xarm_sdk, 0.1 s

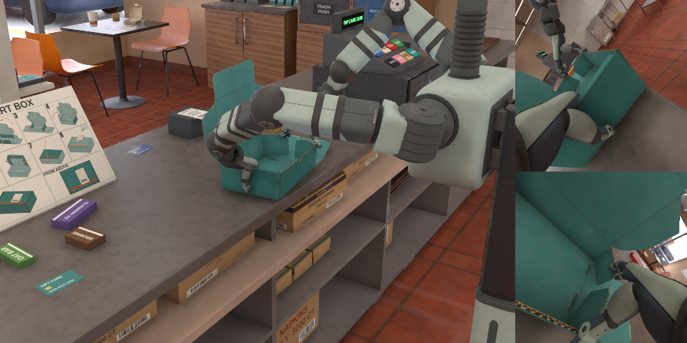R 563 -155 1010, 0 -1 -100, 100 -8 0, 81, tips 13 -28 92, 17 107 92, 3 108 92, -10 105 93. L 567 106 963, 1 -9 -100, -4 99 -9, 7, tips 14 -28 105, 17 -48 104, 4 -47 104, -10 -46 102. Base. Camera -327 1323 1654, 53 -75 -39, -82 -58 -2
right.set_servo_cartesian([562.7, -154.9, 1009.9, 179.8, 0.5, 85.3])
right.set_gripper_position(850)
right.move_thumb(12.9, -27.6, 91.8)
right.move_index(17.2, 106.7, 92.0)
right.move_middle(3.2, 108.4, 92.3)
right.move_ring(-10.4, 104.7, 92.9)
left.set_servo_cartesian([567.3, 106.3, 963.0, -174.7, 0.3, -177.5])
left.set_gripper_position(79)
left.move_thumb(13.9, -27.6, 104.6)
left.move_index(17.3, -47.9, 104.4)
left.move_middle(3.9, -47.3, 104.5)
left.move_ring(-10.1, -46.0, 101.8)
base.move(0.0, 0.0, 0.0)

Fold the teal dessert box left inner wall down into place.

right.set_servo_cartesian([562.7, -155.0, 1009.6, 179.8, 0.4, 85.3])
right.move_thumb(12.9, -24.6, 93.8)
right.move_index(17.2, 105.9, 92.6)
right.move_middle(3.2, 107.4, 93.3)
right.move_ring(-10.5, 103.7, 93.4)
left.set_servo_cartesian([566.5, 106.1, 966.3, -172.2, 0.4, -177.0])
left.set_gripper_position(0)
left.move_thumb(14.2, -36.5, 101.9)
left.move_index(17.3, -47.9, 103.4)
left.move_middle(3.9, -46.9, 104.4)
left.move_ring(-10.0, -45.8, 101.7)
base.move(0.1, 0.0, 0.0)
